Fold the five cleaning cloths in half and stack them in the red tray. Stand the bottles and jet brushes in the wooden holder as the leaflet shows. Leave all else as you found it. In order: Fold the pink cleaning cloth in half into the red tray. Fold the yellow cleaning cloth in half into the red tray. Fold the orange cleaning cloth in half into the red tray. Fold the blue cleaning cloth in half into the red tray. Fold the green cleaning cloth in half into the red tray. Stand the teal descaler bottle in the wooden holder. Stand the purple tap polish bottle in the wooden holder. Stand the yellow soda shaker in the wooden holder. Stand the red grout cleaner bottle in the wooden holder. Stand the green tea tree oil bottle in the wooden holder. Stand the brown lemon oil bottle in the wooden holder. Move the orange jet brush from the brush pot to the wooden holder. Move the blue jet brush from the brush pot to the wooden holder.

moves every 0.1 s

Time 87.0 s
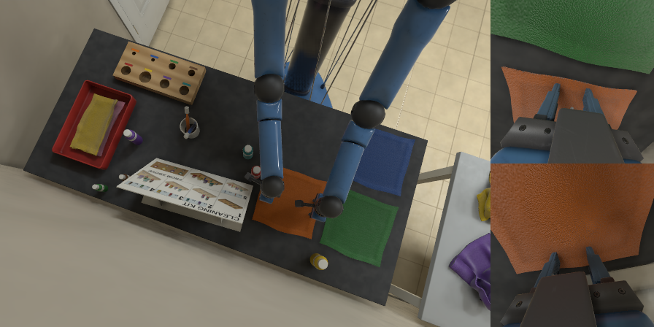C580 R520793275499600500466499406052e518715352 L567793258500600500466500406046e595716330

L500503499500500500500
hold
R500504500501500499492 L500503500500500500492
hold
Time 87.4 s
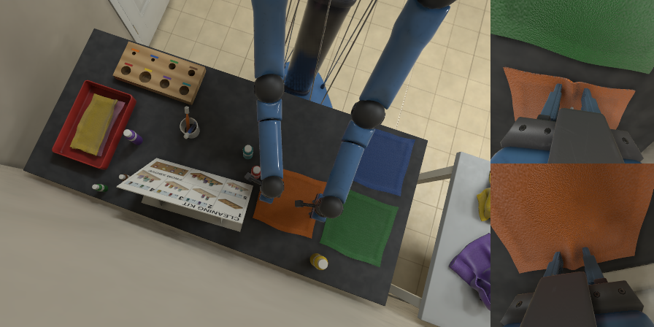C580 R520793274500600500466500406039e517714351 L567793258500600500466500406039e596716330

R500504500500500500492 L500503499500500500493
R500504501 L500504500
R500504501500500500492 L500504500500500500492
hold
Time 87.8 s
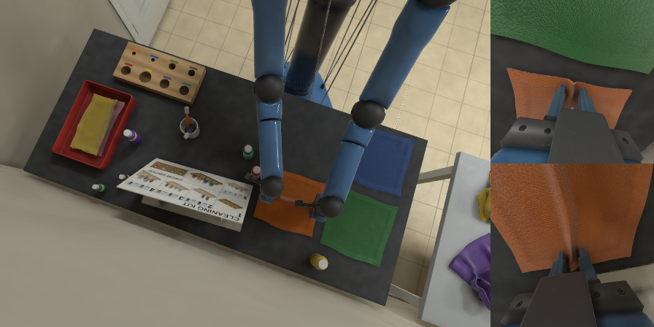C580 R520793274500600499466499406026e518714352 L567793258500600499466499406026e596716330

R500505501501500500492 L500503500500500500492
hold
R500504501500500500492 L500504500501500500492
hold
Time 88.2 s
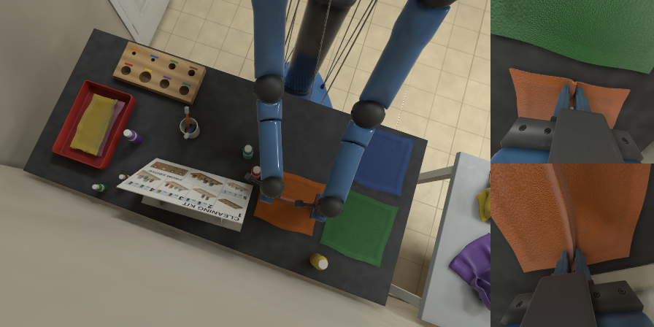C580 R520793274500600499466499406014e518715352 L567793258500600500466500406013e595716330

R500505501501500500493 L500504500500500500493
R500505501501500500493 L500504500500500500493
hold
hold
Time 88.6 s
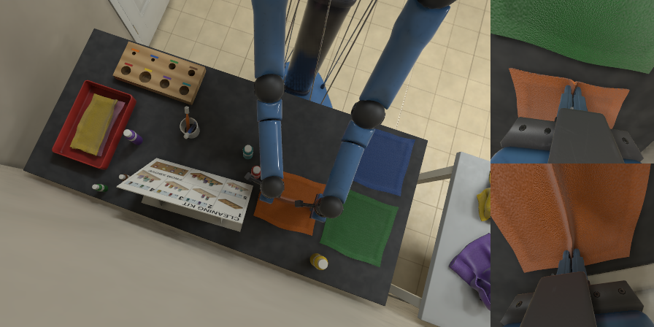C580 R520793274500600500466500406007e518714352 L567793258500600500466499406006e595716330

hold
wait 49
R500500501 L501498500
R500494501 L501492500
R500487500500500500490 L501486499500500500490
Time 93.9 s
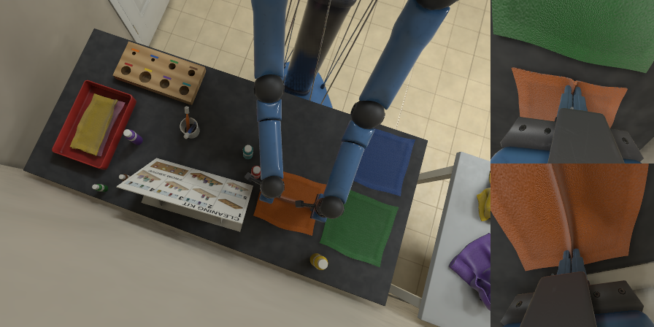C580 R520792274500600500466500406006e518715353 L567791257500600500466500406006e596717331

R500479500 L501479500499500500500
R501473500498500500500 L501473500498500500500
R501470500497500501500 L501470500497500501500
R501467499495500502500 L501467499496500502500
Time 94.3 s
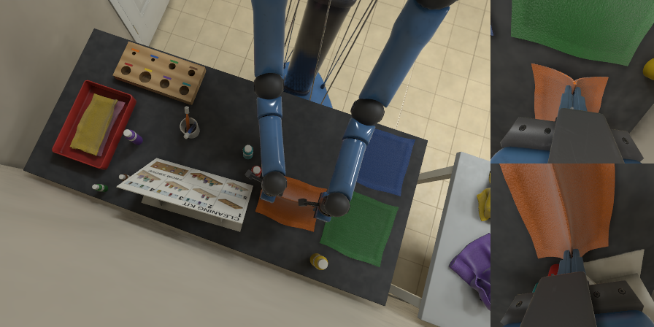C580 R521779274499600496466496406005e518719356 L567779257498600496466496406005e597720334

R501464497493500503500 L501464497493500502500
R501463497491500503500 L501463497491500503500
R501463498489500504500 L501462498489500504500
R501462500488500504500 L501462500488500504500
